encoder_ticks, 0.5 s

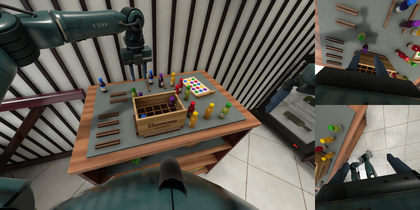R joints 135 77 -113 122 -71 103 -110, 335 -335 231, 0 0 -100, -43 -90 0, 110. L joints 107 22 -105 69 -72 88 -113, 559 127 182, 0 0 -100, 38 -92 0, 40. Torso joints 386. Base. Head 5 45. Camera 110 7 466, 70 6 -71, 9 -100 0
3589,2928,758,3437,1243,3218,798,110,3267,2296,857,2834,1226,3051,767,40,386,0,0,2048,2105,2561

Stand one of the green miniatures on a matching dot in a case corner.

3589,2927,757,3437,1243,3218,798,110,3231,2336,834,2823,1204,3016,850,40,386,0,0,2048,2103,2561
